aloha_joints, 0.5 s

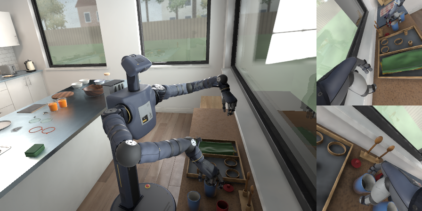R joints 93 41 -110 110 47 -65 84, 557 -141 66, -1 -1 -100, 100 0 -1, 76, tips 15 1 124, 24 92 125, 6 92 125, -10 40 66, -22 39 59. L joints 64 71 -44 98 98 -77 -22, 522 359 224, 0 0 -100, -70 71 0, 40, tips 15 -20 125, 24 -74 126, 6 -75 126, -10 -41 66, -21 -39 59. Torso joints 648. Base. Camera 739 -858 768, -49 79 -37, 86 50 -7
[1.111, 1.241, -0.770, 1.704, 1.712, -1.352, -0.384, 0.41, 0.015, -0.020, 0.125, 0.024, -0.074, 0.126, 0.006, -0.075, 0.126, -0.010, -0.041, 0.066, -0.021, -0.039, 0.059, 1.624, 0.709, -1.912, 1.924, 0.828, -1.126, 1.473, 0.80, 0.015, 0.001, 0.124, 0.024, 0.092, 0.125, 0.006, 0.092, 0.125, -0.010, 0.040, 0.066, -0.022, 0.039, 0.059, 0.648, 0.000, 0.000, 0.000]

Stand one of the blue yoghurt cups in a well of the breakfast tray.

[1.109, 1.242, -0.770, 1.705, 1.712, -1.350, -0.385, 0.42, 0.015, -0.019, 0.125, 0.024, -0.074, 0.126, 0.006, -0.075, 0.126, -0.010, -0.041, 0.065, -0.021, -0.039, 0.059, 1.603, 0.699, -1.938, 1.911, 0.790, -1.102, 1.501, 0.78, 0.015, 0.003, 0.124, 0.024, 0.090, 0.125, 0.006, 0.090, 0.125, -0.010, 0.040, 0.067, -0.021, 0.039, 0.059, 0.649, 0.000, 0.000, 0.000]
